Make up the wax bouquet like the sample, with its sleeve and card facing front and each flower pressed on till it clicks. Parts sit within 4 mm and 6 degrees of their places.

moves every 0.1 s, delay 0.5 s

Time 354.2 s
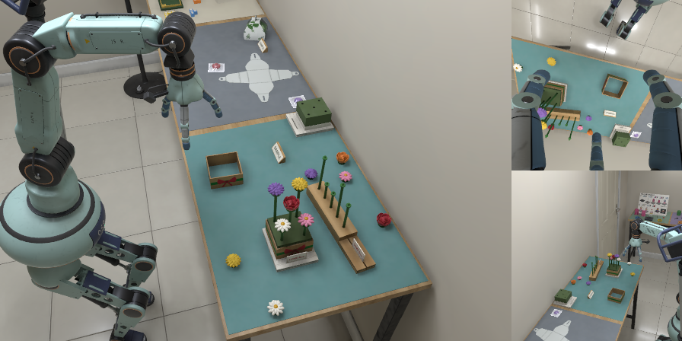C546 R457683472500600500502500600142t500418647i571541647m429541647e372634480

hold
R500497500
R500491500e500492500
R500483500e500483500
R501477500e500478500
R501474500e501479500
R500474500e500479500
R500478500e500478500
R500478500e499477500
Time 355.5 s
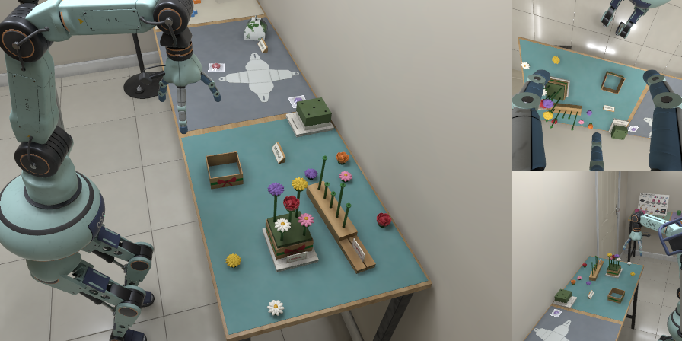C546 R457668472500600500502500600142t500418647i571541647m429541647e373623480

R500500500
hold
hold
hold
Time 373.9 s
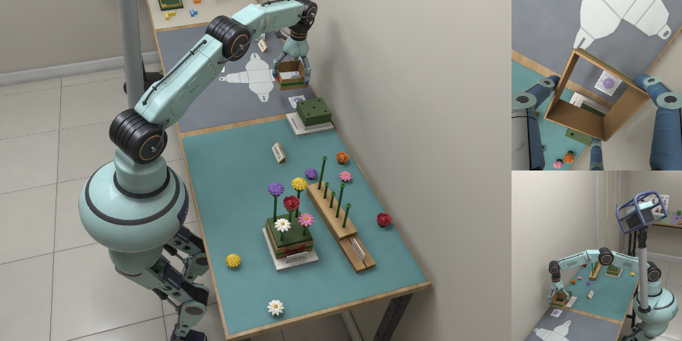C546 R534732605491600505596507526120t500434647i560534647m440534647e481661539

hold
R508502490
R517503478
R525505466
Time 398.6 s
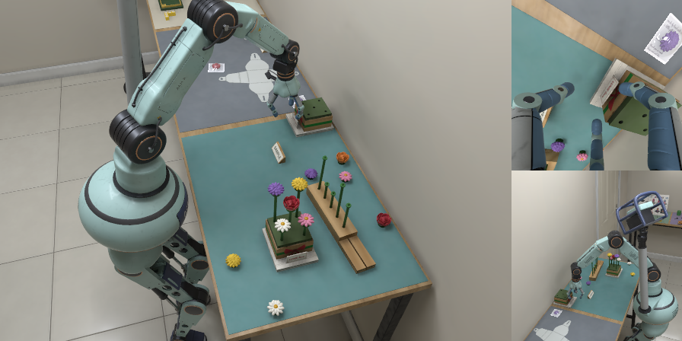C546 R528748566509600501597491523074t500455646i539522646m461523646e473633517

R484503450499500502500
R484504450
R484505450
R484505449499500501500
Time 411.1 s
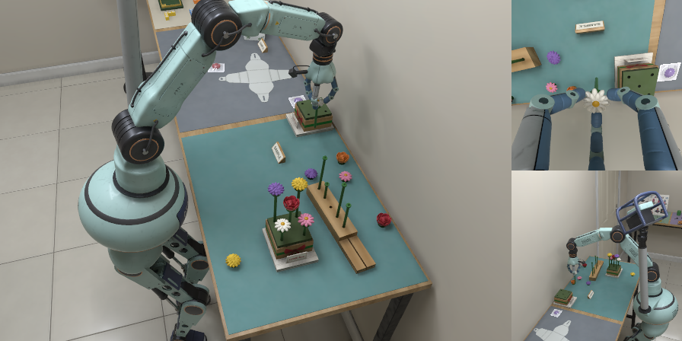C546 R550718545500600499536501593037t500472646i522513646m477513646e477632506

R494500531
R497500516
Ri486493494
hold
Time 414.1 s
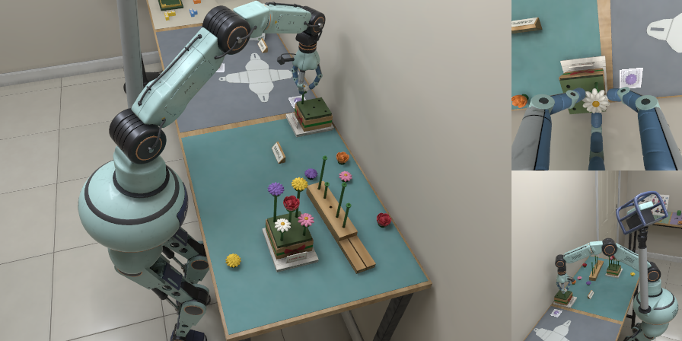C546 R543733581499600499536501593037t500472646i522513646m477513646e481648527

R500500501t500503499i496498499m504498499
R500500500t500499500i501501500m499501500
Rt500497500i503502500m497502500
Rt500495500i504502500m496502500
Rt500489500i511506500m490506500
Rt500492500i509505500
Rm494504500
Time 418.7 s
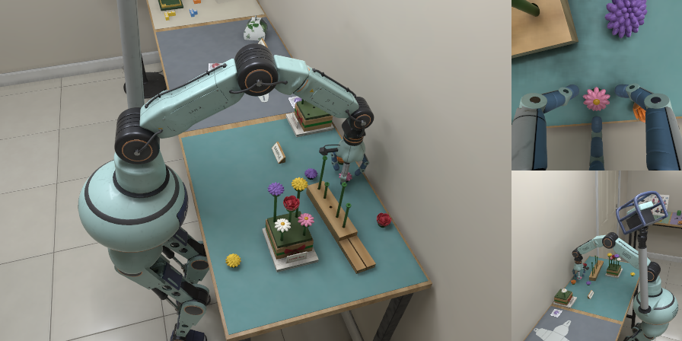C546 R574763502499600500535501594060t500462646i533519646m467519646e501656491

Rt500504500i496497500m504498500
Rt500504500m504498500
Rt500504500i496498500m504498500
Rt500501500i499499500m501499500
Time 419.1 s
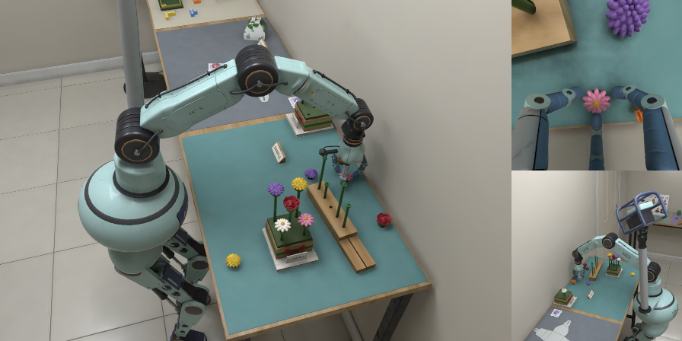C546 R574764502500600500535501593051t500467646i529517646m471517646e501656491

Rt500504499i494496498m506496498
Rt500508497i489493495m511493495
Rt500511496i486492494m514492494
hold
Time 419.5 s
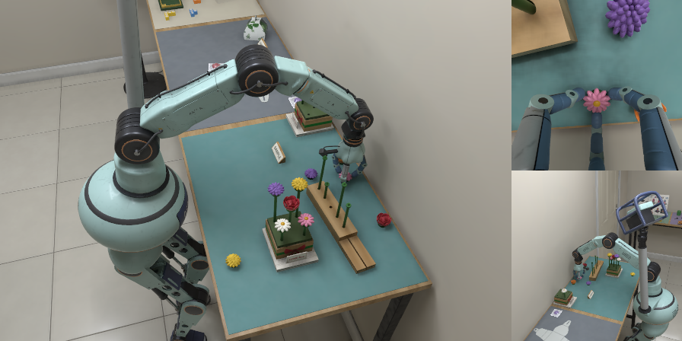C546 R574764502500600500535501593041t500472646i524514646m475514647e501656491

hold
R500488500
R499473499500499499500
R497460494500496499500
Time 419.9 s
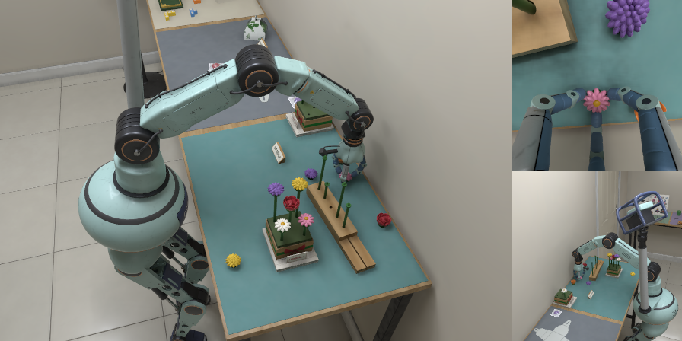C546 R574764502500600500535501593038t500473646i523513646m477513646e501656491

R495453486500492500500
R494454476500490501500
R491460467500489501500
R488464461500488501500
R484469460500488500500
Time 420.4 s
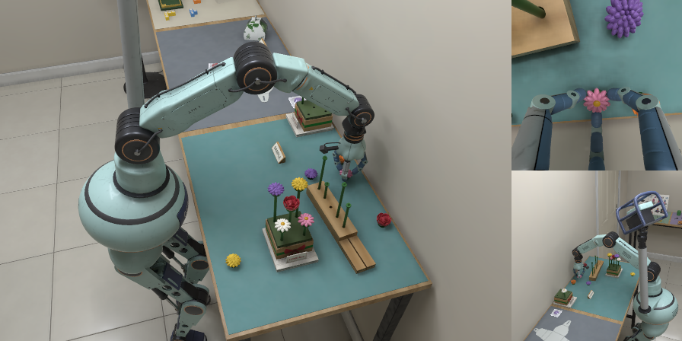C546 R574758502500600500535500594037t500473646i523513646m477513646e499653491

R477478463500490500500
R471488470500491501500
R472498483500493501500
R477504494
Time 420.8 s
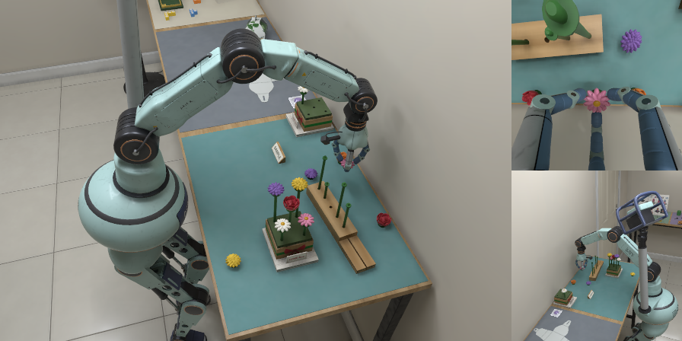C546 R570739492500600500521500598037t500473646i523513646m477513646e492642485

R487505499499499500500
hold
hold
R501500500500500501500
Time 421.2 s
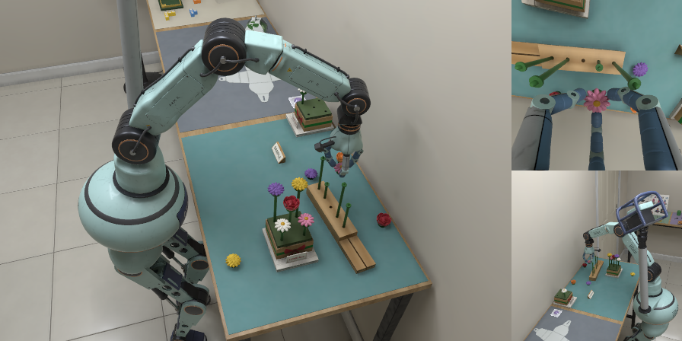C546 R561729477500600501505499600037t500473646i523513646m477513646e482631479

R500500500
hold
hold
hold
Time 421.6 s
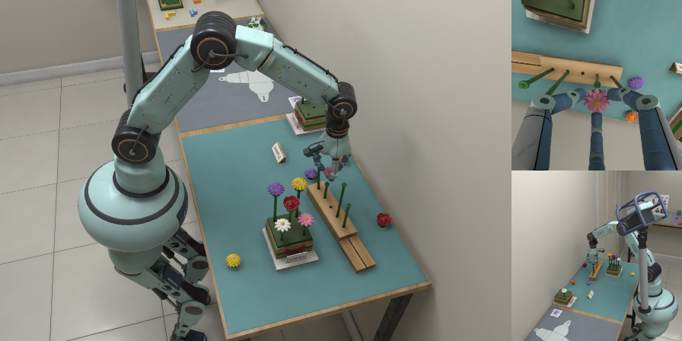C546 R554731475500600500502500600037t500473646i523513646m477513646e478628478

R498505500
R495511499
R496514499
R499513500
R500511500
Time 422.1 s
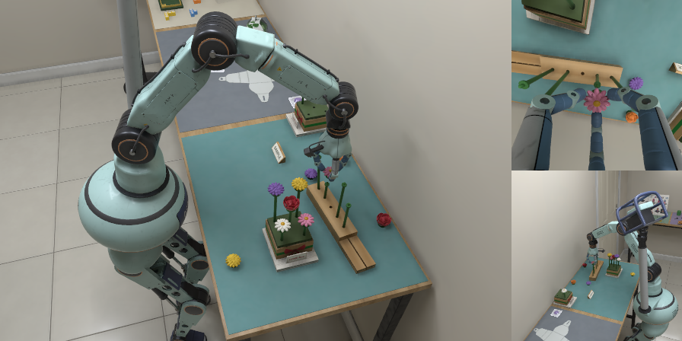C546 R554731475500600500502500600037t500473646i523513646m477513646e478628478

R500508500
R500505500
hold
hold
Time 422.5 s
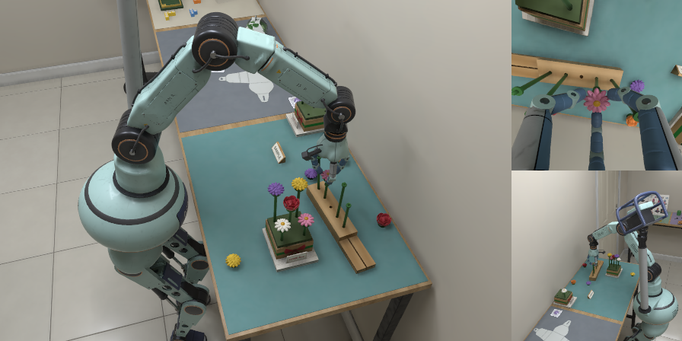C546 R553734475500600500502500600037t500473646i523513646m477513646e479629478

hold
hold
R500502500
R500505500
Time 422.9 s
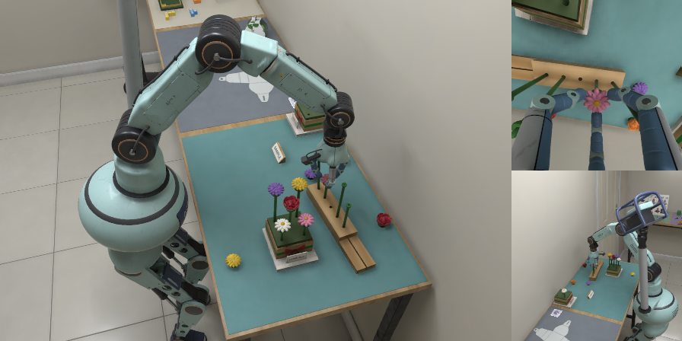C546 R553738475500600500502500600037t500473646i523513646m477513646e480630478

R500508500
R500510500
R500511500
R500511500
hold
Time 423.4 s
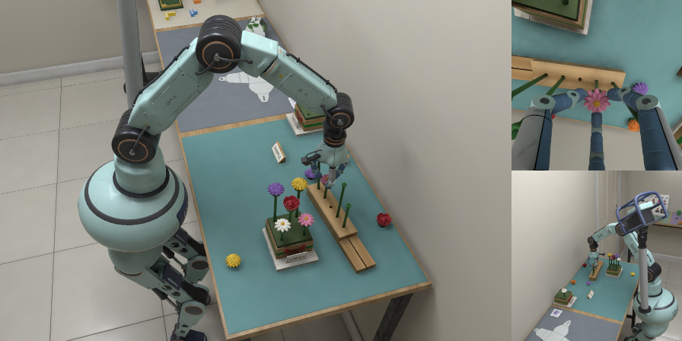C546 R553739475500600500502500600037t500473646i523513646m477513646e480630478

hold
R499497501
R499483501
R501464500
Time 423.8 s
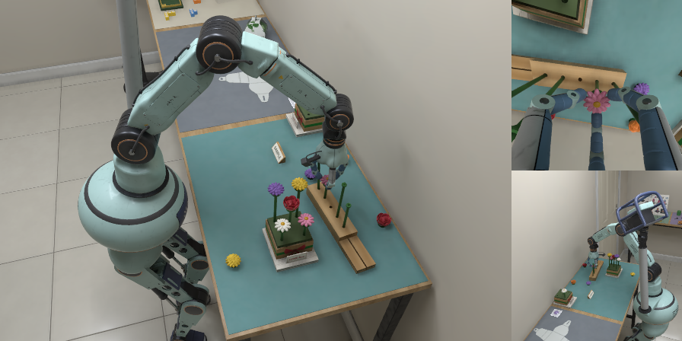C546 R553740475500600500502500600037t500473646i523513645m477513646e481630478

R502451501
R506453507
R510463516500499500500
R510477530
R507488544500499500500
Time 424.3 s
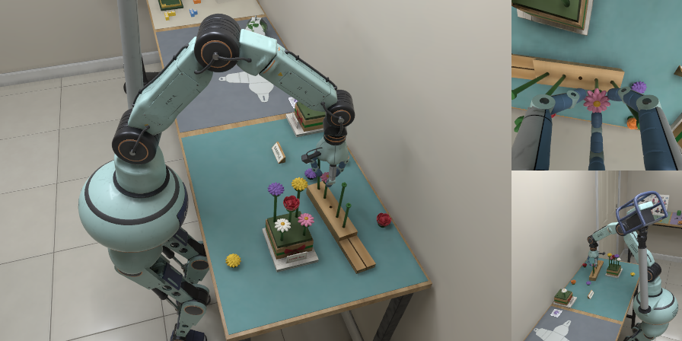C546 R553737475500600500502500600037t500473646i523513646m477513646e479629478

R502495551500499500500
R498499553500498500500
R494504553
R493506552501499500500
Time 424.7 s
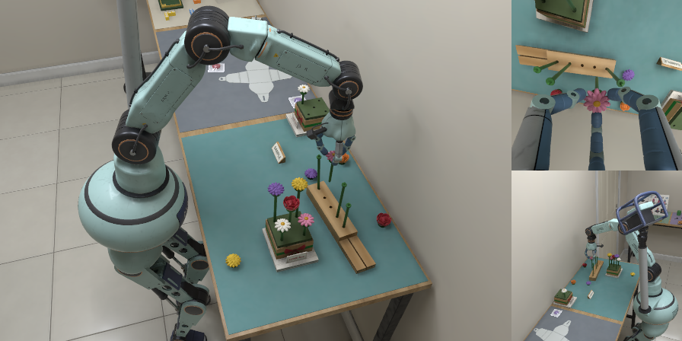C546 R556716480500600500501500600037t500473646i523513646m477513646e474625480

R491507552501498500500
R490508553501498500500
R490507552501498500500
R490505552
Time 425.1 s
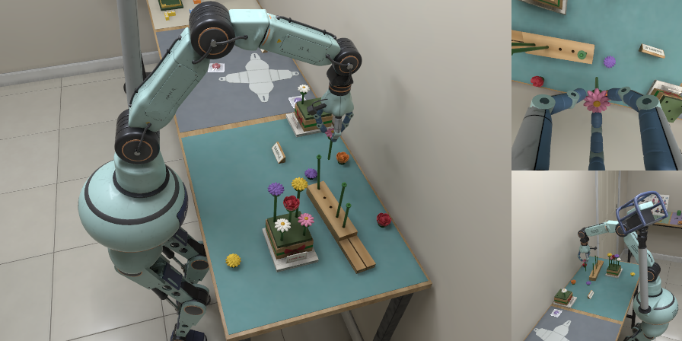C546 R556715502500600499499501600037t500473646i523513646m477513646e475626487

R491504552500498500500
R493502554
R494500554501499500500
R495498552501499500500
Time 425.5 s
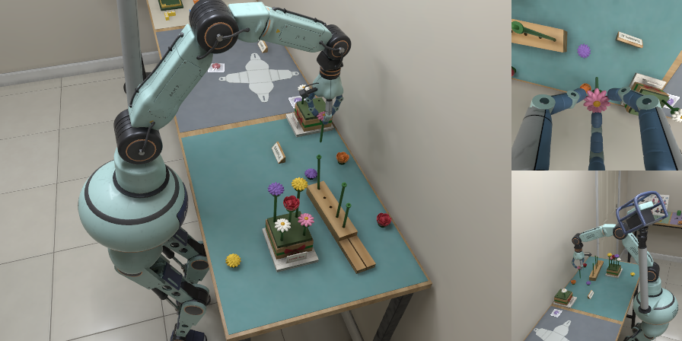C546 R553717523500600500497500600037t500473646i523513646m477513646e476628496

R496498543
R498498532501499500500
R499499517
hold
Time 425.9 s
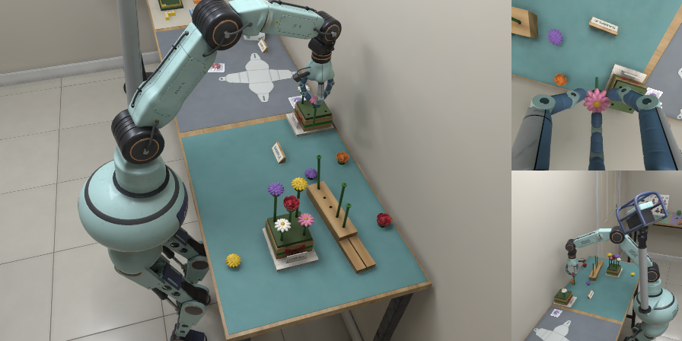C546 R549719548500600499495501600037t500473646i523513646m477513646e477632506

hold
hold
hold
hold
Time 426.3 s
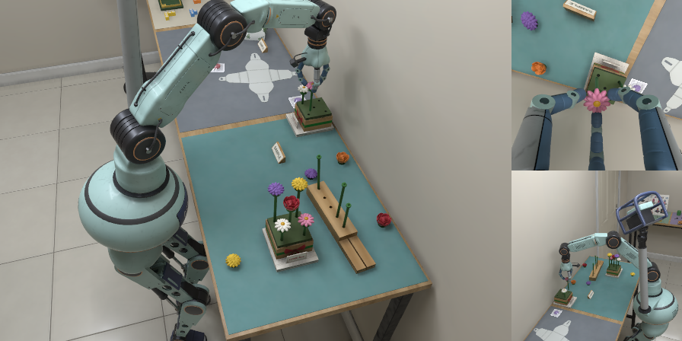C546 R548718565500600500493500600037t500473646i523513646m477513646e479638516

hold
R500503500499500500500
R499507500499500501500
R499510500
R500511500
R500509500
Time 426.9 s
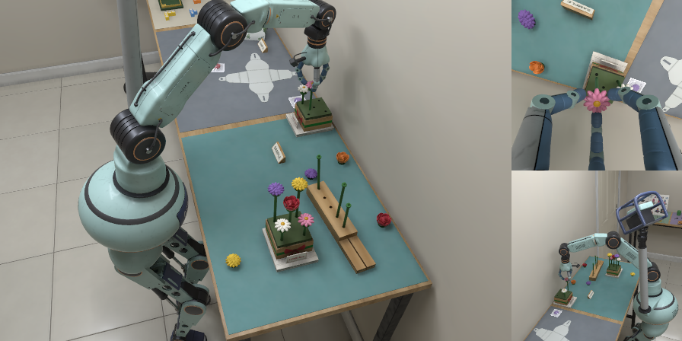C546 R548718566500600500493500600037t500473646i523513646m477513646e479639516

R500508500
hold
hold
hold
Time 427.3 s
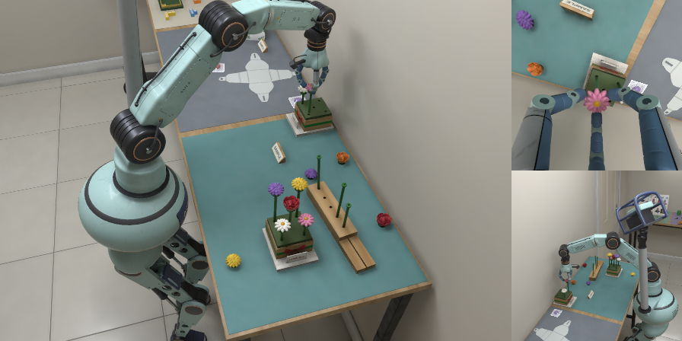C546 R548721566499600499493500600037t500473646i523513646m477513646e480640517

R499509500
R499517500
R500518500
R500515500
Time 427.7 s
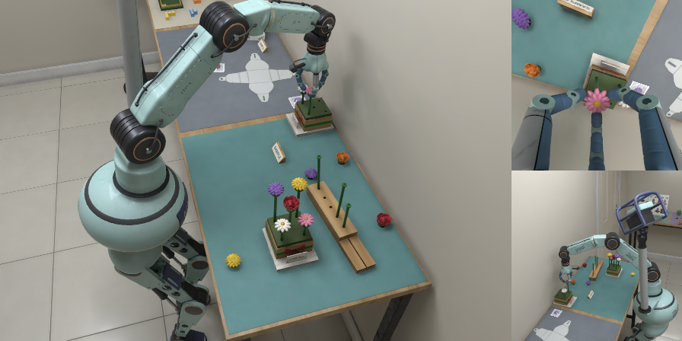C546 R548724566499600499493500600037t500473646i523513646m477513646e481640517

R500513500
R500510499
hold
R500502500
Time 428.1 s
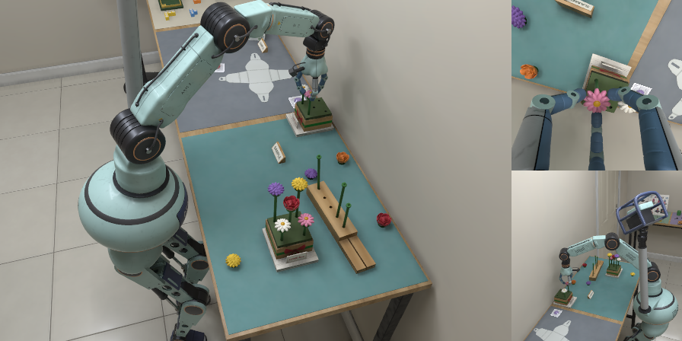C546 R548728566499600499493500600037t500473646i523513646m477513646e481641517

hold
hold
R500501500t500507497i490494496m510494496
Rt500502499i497498499m503498499
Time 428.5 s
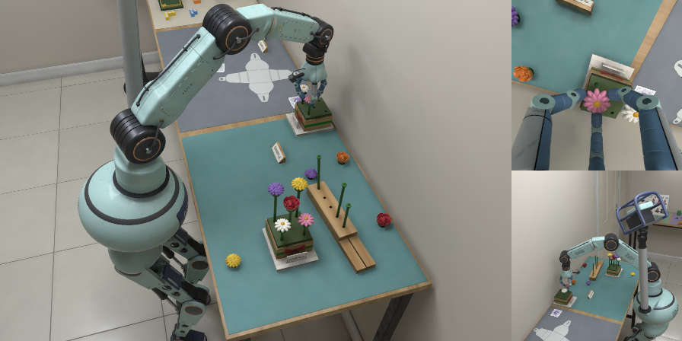C546 R548733565499600499493500600037t500473646i523513646m477513646e482643518

Rt500499500i501501500m499501500
Rt500497500i503502500m497502500
Rt500495500i504503500m496503500
R500500500t500489500i510506500m490506500
Ri508505500m492505500
Rt500494500
Ri502501500m498501500
R500493500t500495500i505503500m495503500
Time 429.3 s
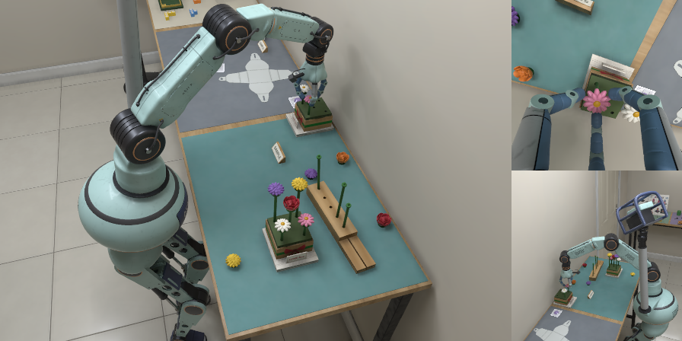C546 R548733565499600500493500600041t500471646i525515646m475514646e482643518

R500481500
R503474495500503500500
R506474486500507500500
R512480472500510500500
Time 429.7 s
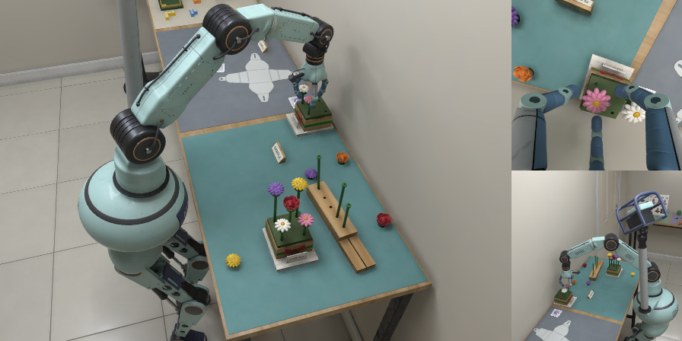C546 R548733565499600499493500600061t500461646i533520646m467519646e482643518

R517489460500512500500i501500501
R520499453501514500500
R521506451501516500500
R521512452500517500500
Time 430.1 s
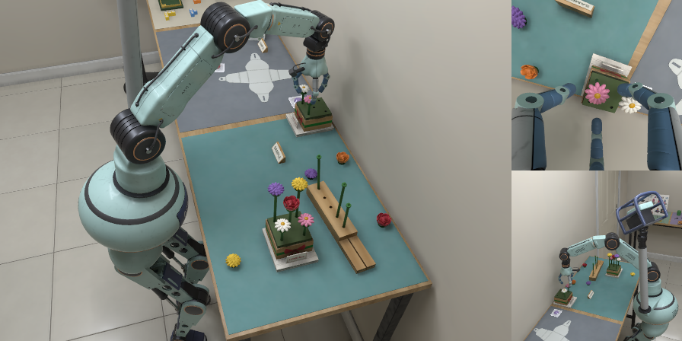C546 R548726565499600500495500600070t500457646i537522646m463522646e481641517

R519516454500517500500
R519517456500518499500
R519516455500518499500
R519516455500518500500
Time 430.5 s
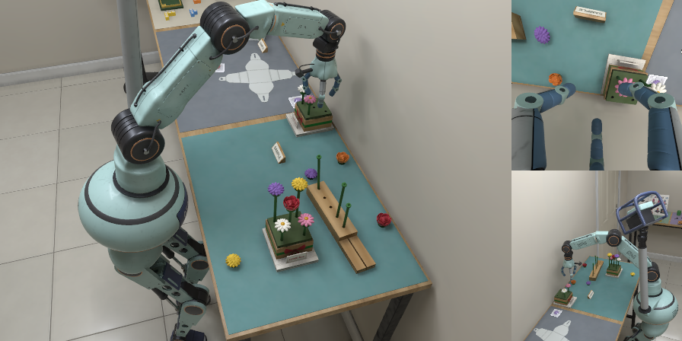C546 R554721549499600500513500599072t500456646i539522647m462522646e482637509

R518515457500518500500
R518515457500518499500
R519516456500518499500
R519516456500518499500
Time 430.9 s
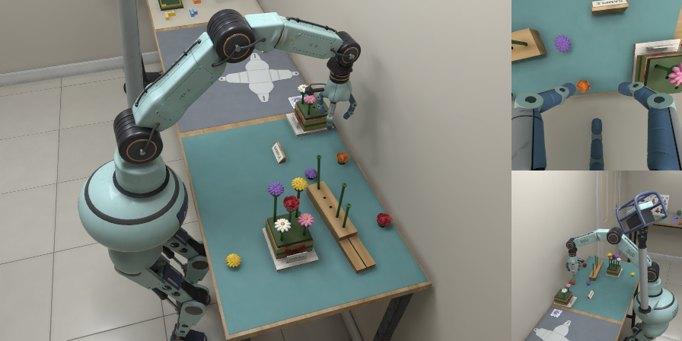C546 R562726531499600502535499594072t500456646i539522647m462522646e486638500

R518516456500518499500
R518516456500517499500
R519516455500517499500
R520517453499517499500
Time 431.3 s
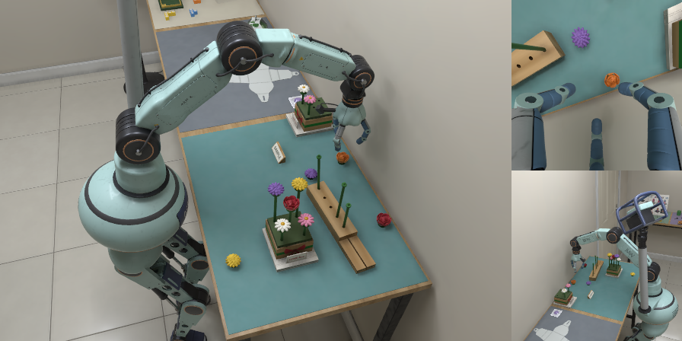C546 R571734509500600502562498578072t500456646i539522647m462522646e491642492

R519517454499516499500
R519517455500515499500
R519517455500514499500
R517516459500511499500
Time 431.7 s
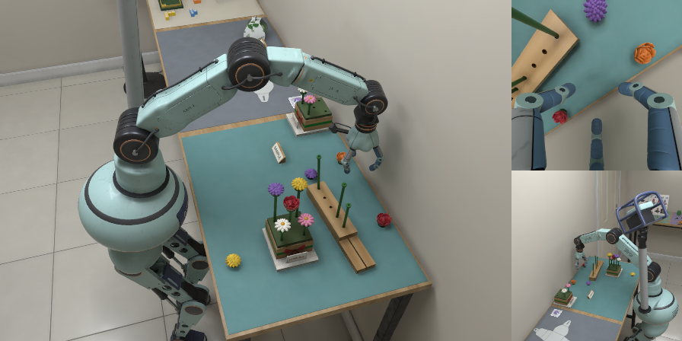C546 R579741490502600502581497559072t500456646i539522647m462522646e497649484

R513512468500508499500
R508507481499505499500
R503503493
R501500499500500500500
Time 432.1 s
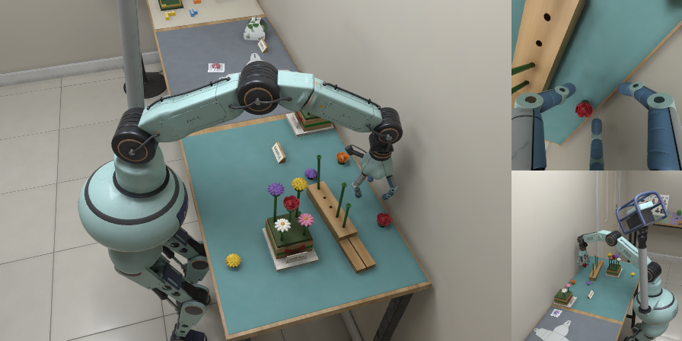C546 R588748470503600501593497537072t500456646i539522647m462522646e503660474

R500499500
hold
hold
hold
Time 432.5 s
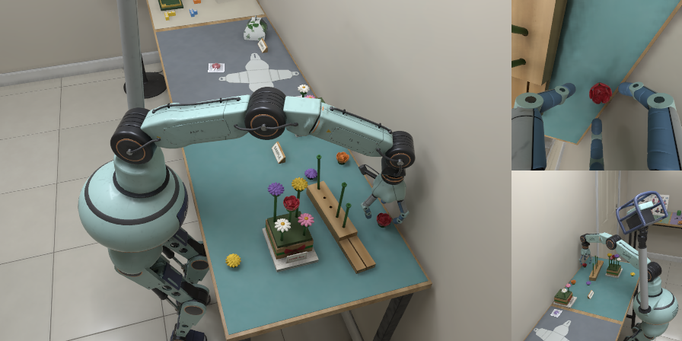C546 R593754455504600501597496524072t500456646i539522647m462522646e508672467

R503500502t500505501i495497500m504498501
R506501503
R505508502
R503514501t500506500i495497500m504497500
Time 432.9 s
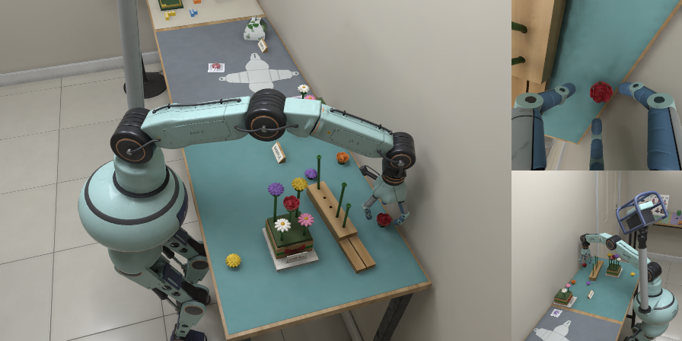C546 R594754455504600501597496524072t500456646i539522647m462522646e508673467

R502517501t500506500i495497500m505497500
R500517501t500506500i495497500m505497500
R500513500t500506500i495497500m505497500
R500508500t500506500i495497500m505497500
